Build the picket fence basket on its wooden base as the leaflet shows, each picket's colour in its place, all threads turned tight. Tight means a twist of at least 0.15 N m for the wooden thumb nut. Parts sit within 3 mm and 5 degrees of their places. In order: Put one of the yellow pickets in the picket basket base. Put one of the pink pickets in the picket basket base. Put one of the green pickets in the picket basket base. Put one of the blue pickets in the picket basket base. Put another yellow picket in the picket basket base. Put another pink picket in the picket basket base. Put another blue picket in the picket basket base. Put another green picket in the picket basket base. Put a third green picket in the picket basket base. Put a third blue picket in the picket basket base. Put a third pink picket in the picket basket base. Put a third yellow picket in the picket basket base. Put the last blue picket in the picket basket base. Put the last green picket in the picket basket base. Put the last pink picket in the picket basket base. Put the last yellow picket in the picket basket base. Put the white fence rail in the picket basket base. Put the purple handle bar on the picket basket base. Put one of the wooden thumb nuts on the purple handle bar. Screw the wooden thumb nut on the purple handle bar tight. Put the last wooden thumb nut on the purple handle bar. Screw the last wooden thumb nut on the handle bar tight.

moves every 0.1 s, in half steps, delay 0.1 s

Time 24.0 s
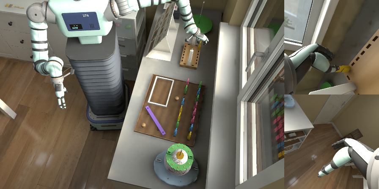C558 R392774418500600500503500400081t513490603i518589604m503590605e346775478 L604816555511595528404503528026t513480604i518441606m503441605e547708551

L490486398496500501500
L490488398494500501500
L490488398494500501500
L490488398496500501500
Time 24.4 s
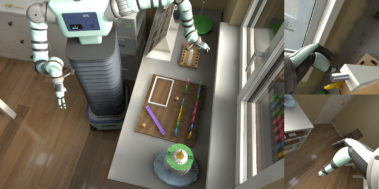C558 R393774418500600500503500400081t513490603i518589604m503590605e346775478 L603814535511596526404503528027t513480604i518441606m503441605e548705541

L491488400497500503500
L487488401
L481488400498502502500
L469490402
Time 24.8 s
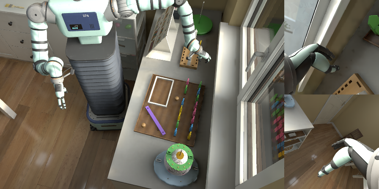C558 R392774418500600500503500400081t513490603i518589604m503590605e346775478 L600812510509597523404502527027t513480604i518441606m503441605e549707536

L458494407500502502500
L442496418
L428498432502502502500e503526483
L420504450
